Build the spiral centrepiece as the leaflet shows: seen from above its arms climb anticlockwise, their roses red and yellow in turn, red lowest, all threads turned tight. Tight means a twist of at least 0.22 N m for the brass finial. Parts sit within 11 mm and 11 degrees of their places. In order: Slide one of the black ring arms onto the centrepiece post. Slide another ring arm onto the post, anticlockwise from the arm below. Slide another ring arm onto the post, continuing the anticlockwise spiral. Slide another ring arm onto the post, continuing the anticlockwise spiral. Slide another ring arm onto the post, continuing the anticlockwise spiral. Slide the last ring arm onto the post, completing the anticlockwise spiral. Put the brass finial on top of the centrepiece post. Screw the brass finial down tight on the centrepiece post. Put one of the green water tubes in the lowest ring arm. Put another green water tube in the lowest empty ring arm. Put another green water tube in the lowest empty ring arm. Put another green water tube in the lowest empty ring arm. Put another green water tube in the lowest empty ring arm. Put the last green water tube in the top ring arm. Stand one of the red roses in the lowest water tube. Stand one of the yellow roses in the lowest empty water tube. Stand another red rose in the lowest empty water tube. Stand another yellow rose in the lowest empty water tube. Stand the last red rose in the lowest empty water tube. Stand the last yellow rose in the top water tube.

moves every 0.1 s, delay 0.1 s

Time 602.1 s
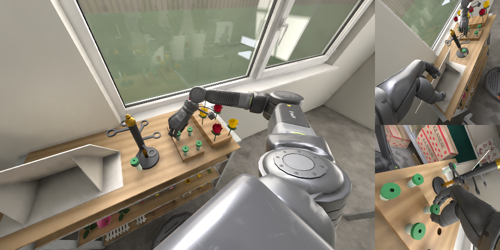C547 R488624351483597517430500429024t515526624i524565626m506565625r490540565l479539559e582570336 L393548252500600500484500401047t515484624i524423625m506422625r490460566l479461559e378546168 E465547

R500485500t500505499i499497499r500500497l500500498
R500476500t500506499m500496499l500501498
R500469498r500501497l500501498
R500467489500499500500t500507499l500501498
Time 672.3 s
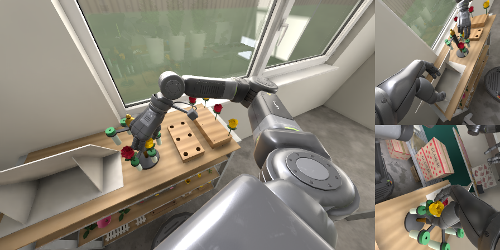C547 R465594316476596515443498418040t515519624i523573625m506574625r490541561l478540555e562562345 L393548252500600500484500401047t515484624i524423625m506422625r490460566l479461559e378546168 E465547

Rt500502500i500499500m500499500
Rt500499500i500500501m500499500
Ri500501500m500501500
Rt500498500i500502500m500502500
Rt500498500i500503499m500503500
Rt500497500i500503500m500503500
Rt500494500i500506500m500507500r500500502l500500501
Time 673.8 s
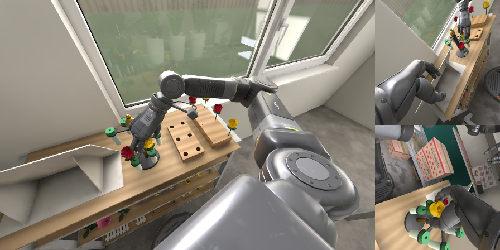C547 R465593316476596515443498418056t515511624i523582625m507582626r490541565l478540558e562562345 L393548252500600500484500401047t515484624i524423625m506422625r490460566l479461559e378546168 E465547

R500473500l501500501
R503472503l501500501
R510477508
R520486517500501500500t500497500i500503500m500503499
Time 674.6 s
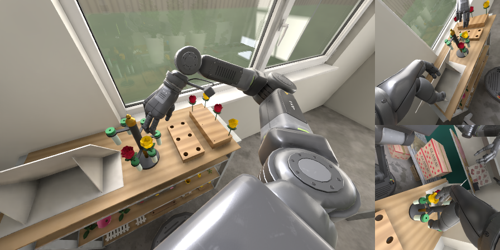C547 R478581328476596516441499419062t515508624i524585625m507586625r490540566l479539560e572558342 L393548252500600500484500401047t515484624i524423625m506422625r490460566l479461559e378546168 E465547

R543506537500503499500
R543507537500503499500
R542506538500503499500
R542507538500502499500
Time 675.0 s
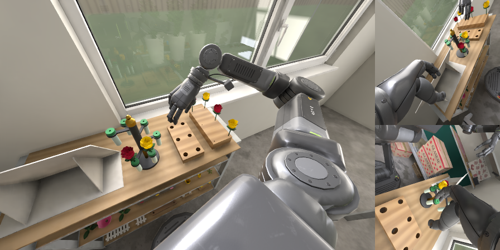C547 R496585343477596516438498422062t515508624i524585625m507586625r490540566l479539560e587558335 L393549252500600500484500401047t515484624i524423625m506422625r490460566l479461559e378546168 E465547

R542506538500502499500
R542506538500503499500
R543506537500503499500
R542506537501503499500
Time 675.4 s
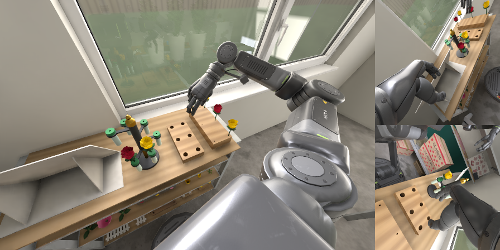C547 R513588359479596516435498424062t515508624i524585625m507586625r490540566l479539560e595557329 L393548252500600500484500401047t515484624i524423625m506422625r490460566l479461559e378546168 E465547

R542506538501503499500
R542507538500503499500
R542508537500503498500
R538510534
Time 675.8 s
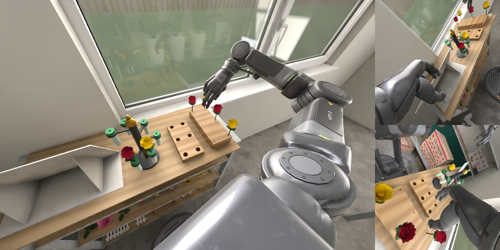C547 R531591374480596517432499427062t515508624i524585625m507586625r490540566l479539560e598557326 L393548252500600500484500401047t515484624i524423625m506422625r490460566l479461559e378546168 E465547

R531513528500502499500
R521515519500502499500
R509515509
R502512502
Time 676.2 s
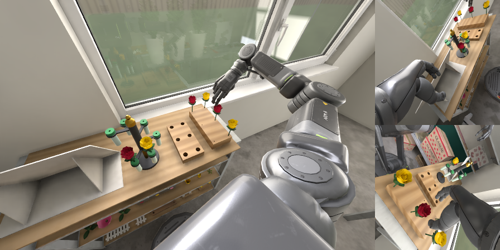C547 R542596384481597517430499429062t515508624i524585625m507586625r490540566l479539560e596558328 L393548252500600500484500401047t515484624i524423625m506422625r490460566l479461559e377546167 E465547

hold
hold
hold
R499499500
hold
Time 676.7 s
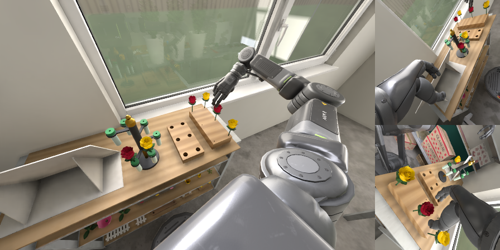C547 R543599385482597518430500429062t515508624i524585625m507586625r490540566l479539560e596559328 L393548252500600500484500401047t515484624i524423625m506422625r490460566l479461559e377546167 E465547

R497499500
hold
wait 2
R500505499
R501511498
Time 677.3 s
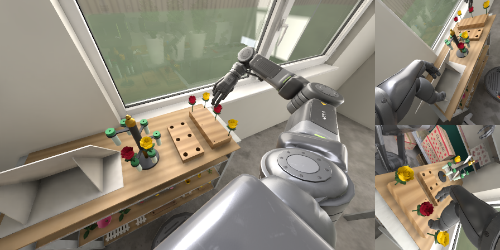C547 R542599385482597518430500429062t515508624i524585625m507586625r490540566l479539560e596559328 L393548252500600500484500401047t515484624i524423625m506422625r490460566l479461559e378546167 E465547

R501518498
R500521499t500504500i500497500m500497500
R500520499t500506500i500494500m500495500e502500499
R500515499t500506500m500495500
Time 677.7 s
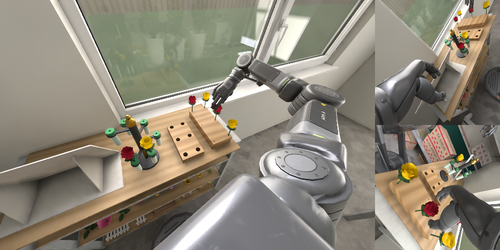C547 R542605384482597518430500429062t515509624i523585625m507586625r490540566l479539560e597560327 L393548252500600500484500401047t515484624i524423625m506422625r490460566l479461559e377546168 E465547

R500507499t500505500i500495500m500495500
R499502499t500504500i500495500m500495500
Rt500504500i500495500m500495500
Rt500503500i500495500m500495500
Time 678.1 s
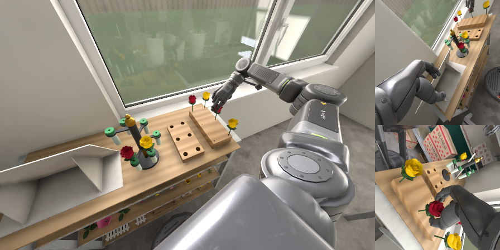C547 R542609384482597518430500429048t515515624i523578625m507579625r490540566l479539560e597559327 L393547252500600500484500401047t515484624i524423625m506422625r490460566l479461559e377546168 E465547

Rt500504500i500496500m500495500
Rt500499500i500501500m500499500
R500499500t501504500i500499500m500499499r500500499l500500499
Rr500500497l500500498
Rt500505500i500498500m500498500l500500497
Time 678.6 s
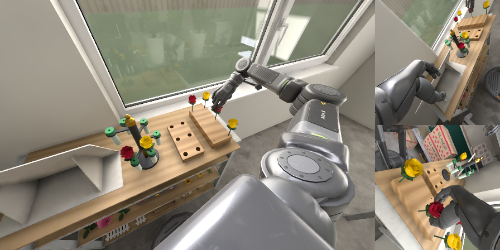C547 R542609384482597518430500429044t515516624i524575625m507575625r490540566l479540559e597559327 L393548252500600500484500401047t515484624i524423625m506422625r490460566l479461559e377546168 E465547

Ri500498500m500497500r500500497
Rl500500498
Rt500505499i500497499r499501498
Rl500501499
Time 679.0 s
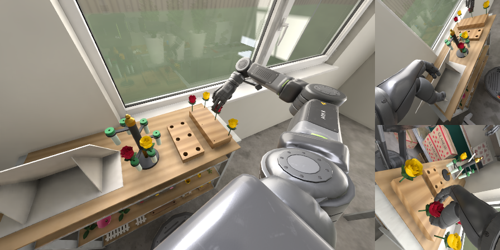C547 R543609384482597518430500429042t515517624i524574625m507575626r491540562l479540556e597559327 L393548252500600500484500401047t515484624i524423625m506422625r490460566l479461559e377546168 E465547

hold
hold
R499498500
R499492500
R499484500
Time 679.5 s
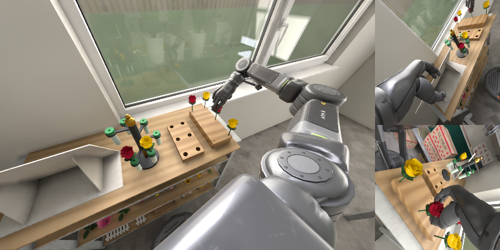C547 R542609384482597518430500429041t515518624i524573625m507575626r490541561l478541555e597559327 L393548252500600500484500401047t515484624i524423625m506422625r490460566l479461559e377546168 E465547

R500475499
R499469499
R498466499
R494468496
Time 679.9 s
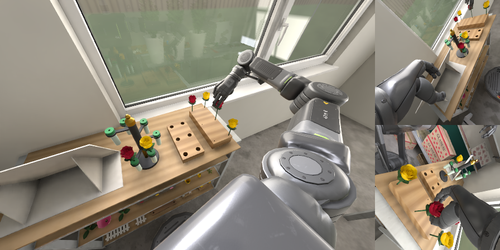C547 R542600384482597518430500429040t515519624i524573625m507575625r490541561l478541555e597558327 L393548252500600500484500401047t515484624i524423625m506422625r490460566l479461559e377546168 E465547

R482470488
R468474480
R459477473
R454480470
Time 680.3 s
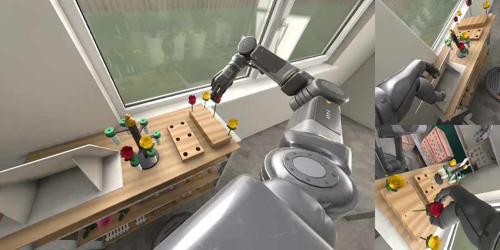C547 R536588380482597518430500429040t515519624i524573625m507575625r490541561l478541555e596556328 L393547252500600500484500401047t515484624i524423625m506422625r490460566l479461559e377546168 E465547

R453481468e493498506
R452481468499500501500e490495509
R452481469
R453481469
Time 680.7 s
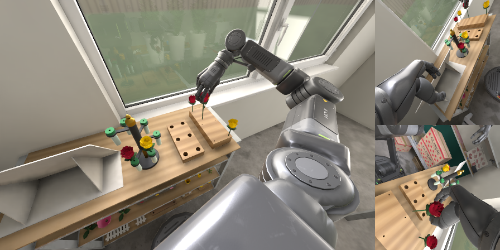C547 R517580367482597518430500429040t515519624i524573625m507575625r490541561l478541555e594555330 L393548252500600500484500401047t515484624i524423625m506422625r490460566l479461559e377546168 E465547

R453481469499500500500
R453481469
R452481469
R454481469499500501500
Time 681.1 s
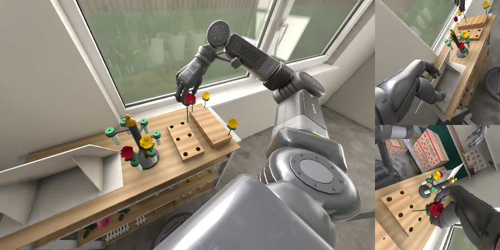C547 R498573354482597517430500429040t515519624i524573625m507574625r490541561l478541555e584555337 L393548252500600500484500401047t515484624i524423625m506422625r490460566l479461559e377546168 E465547

R453481469e465491516
R455482470e462489515
R458486472e464489512 Le501499499
R464493475e468494509
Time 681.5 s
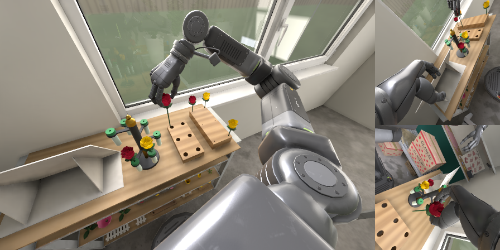C547 R479566342482597516430499429040t515519624i524573625m507574625r490541561l478541555e570552343 L393548252500600500484500401047t515484624i524423625m506422625r490460566l479461559e378546168 E465547

R476501483e481498505
R489506491
R498506498i499499501m500497499l501500499
hold
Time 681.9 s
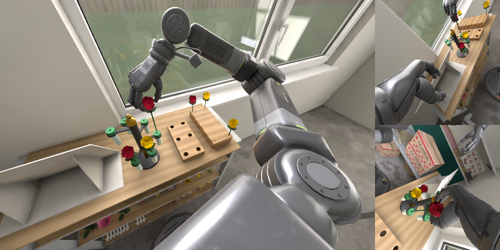C547 R468565334482597516430499429040t515519624i524573625m507574625r490541561l478541555e561550346 L393548252500600500484500401047t515484624i524423625m506422625r490460566l479461559e378546168 E465547

hold
hold
hold
hold
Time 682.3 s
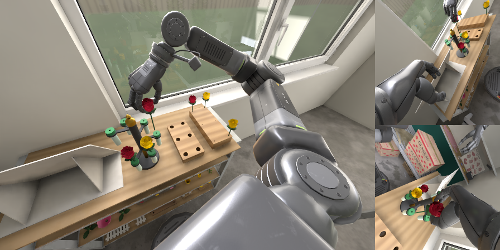C547 R467566334482597516430498429040t515519624i523573626m507574625r490541561l479541555e561550346 L393548252500600500484500401047t515484624i524423625m506422625r490460566l479461559e378546167 E465547

hold
R503500500
hold
hold
hold
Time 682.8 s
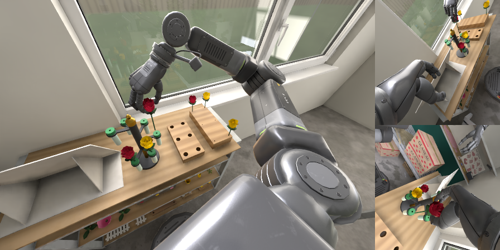C547 R468566334482597516430498429040t515519624i523573626m507574625r490541561l479541555e561550346 L393548252500600500484500401047t515484624i524423625m506422625r490460566l479461559e378546167 E465547

R502499499
R503499497
R503499496t499503500i500498499
R503500496
R503500497
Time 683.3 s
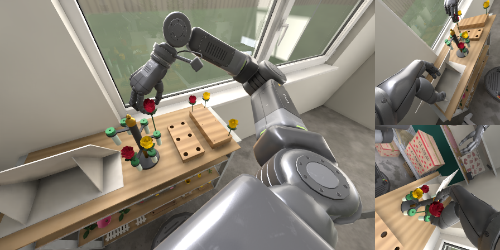C547 R469566333482597516430499429040t515519624i523573626m507574625r490541561l479541555e562550346 L393548252500600500484500401047t515484624i524423625m506422625r490460566l479461559e378546167 E465547

R503500497
R502501498
R501503499
R501505500
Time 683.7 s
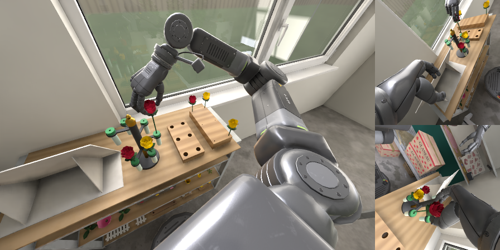C547 R469566332482597516430498429040t514518624i523572625m507574625r490541561l479541555e563551345 L393548252500600500484500401047t515484624i524423625m506422625r490460566l479461559e378546167 E465547

R501506500
R501507501
R500510501499500500500
R499513503497500498500
